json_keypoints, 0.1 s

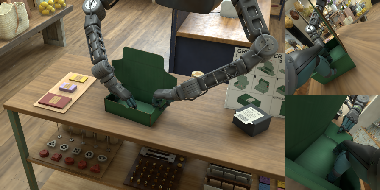R 493 -54 854, -1 3 -100, -7 100 3, 96, tips 13 -12 123, 21 101 125, 4 98 124, -12 102 122. L 451 108 896, 3 -25 -97, -7 97 -25, 6, tips 15 -35 123, 15 -69 125, 6 -44 68, -10 -41 61. Base. Camera 1488 665 1776, -70 -44 -57, -53 85 1
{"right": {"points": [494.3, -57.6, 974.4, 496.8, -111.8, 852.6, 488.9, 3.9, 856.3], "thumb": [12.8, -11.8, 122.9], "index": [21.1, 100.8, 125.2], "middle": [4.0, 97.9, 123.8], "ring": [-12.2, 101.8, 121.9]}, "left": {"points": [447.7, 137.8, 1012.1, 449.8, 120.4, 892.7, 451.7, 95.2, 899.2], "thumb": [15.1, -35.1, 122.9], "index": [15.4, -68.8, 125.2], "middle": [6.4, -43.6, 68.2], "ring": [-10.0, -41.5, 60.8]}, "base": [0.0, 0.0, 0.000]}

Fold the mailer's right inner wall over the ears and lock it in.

{"right": {"points": [489.1, -58.3, 962.9, 489.6, -105.9, 841.6, 482.7, -5.0, 844.2], "thumb": [14.7, -6.4, 124.6], "middle": [4.4, 100.1, 125.1], "ring": [-12.2, 101.9, 121.9]}, "left": {"points": [446.5, 135.6, 1012.1, 448.4, 115.4, 893.4, 450.0, 95.7, 898.5], "thumb": [15.4, -37.7, 122.1], "index": [15.6, -66.5, 124.8], "middle": [6.3, -43.9, 67.9], "ring": [-10.0, -41.5, 61.2]}, "base": [0.0, 0.0, -0.001]}
